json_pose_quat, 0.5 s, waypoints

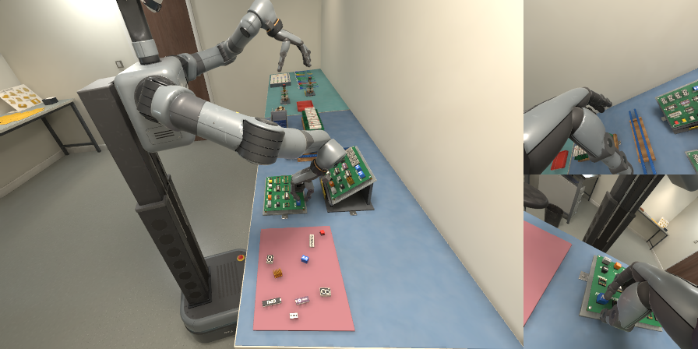R 457 -197 904, -1 0 -100, -82 57 0, 7, tips 17 28 123, 25 59 123, 6 44 75, -13 40 66. L 547 96 1323, 0 0 -100, -100 0 0, 96, tips 17 13 122, 29 -106 123, 6 -107 125, -18 -107 121. Base. Camera 221 -877 1509, 11 82 -56, 97 -22 -12
{"right": {"position": [0.457, -0.197, 0.904], "rotation": [0.004, 0.463, -0.887, 0.000], "gripper": 0.007, "thumb": [0.017, 0.028, 0.123], "index": [0.025, 0.059, 0.123], "middle": [0.006, 0.044, 0.075], "ring": [-0.013, 0.040, 0.066]}, "left": {"position": [0.547, 0.096, 1.323], "rotation": [0.000, -0.707, 0.707, -0.002], "gripper": 0.096, "thumb": [0.017, 0.013, 0.122], "index": [0.029, -0.106, 0.123], "middle": [0.006, -0.107, 0.125], "ring": [-0.018, -0.107, 0.121]}, "base": [0.000, 0.000, 0.000]}

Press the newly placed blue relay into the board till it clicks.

{"right": {"position": [0.449, -0.222, 0.914], "rotation": [-0.001, 0.465, -0.885, 0.002], "gripper": 0.021, "thumb": [0.017, 0.024, 0.123], "index": [0.026, 0.079, 0.126]}, "left": {"position": [0.551, 0.095, 1.322], "rotation": [0.000, -0.707, 0.707, 0.000]}, "base": [0.000, 0.000, 0.001]}
